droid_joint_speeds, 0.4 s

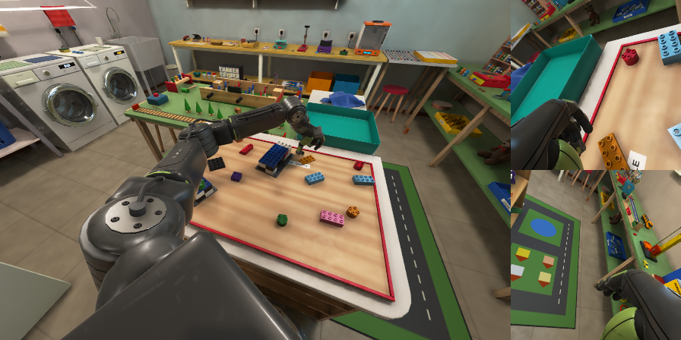R joints -9 82 53 111 87 -98 15, 357 -467 254, 0 0 -100, 100 0 0, 96, tips 15 -12 123, 21 106 124, 4 106 125, -13 107 122, -28 104 102. L joints 69 49 -62 83 67 -64 12, 608 276 52, 0 0 -100, -95 31 0, 34, tips 15 -13 110, 15 -80 111, 6 -44 74, -10 -40 66, -22 -39 59. Torso joints 315. Base. Head 44 45. Camera 79 56 486, 50 49 -71, 70 -71 0

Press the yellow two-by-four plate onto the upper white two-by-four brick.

[0.00, 0.00, 0.00, 0.00, 0.00, 0.00, 0.00, 0.00, 0.000, 0.000, 0.000, 0.000, 0.000, 0.000, 0.000, 0.000, 0.000, 0.000, 0.000, 0.000, 0.000, 0.000, 0.000, -0.09, -0.01, -0.01, -0.02, -0.04, 0.09, -0.01, 0.65, 0.000, 0.000, 0.000, 0.000, 0.000, 0.000, 0.000, 0.000, 0.000, 0.000, 0.000, 0.000, 0.000, 0.000, 0.000, 0.000, 0.000, 0.000, 0.000, 0.00, 0.00]
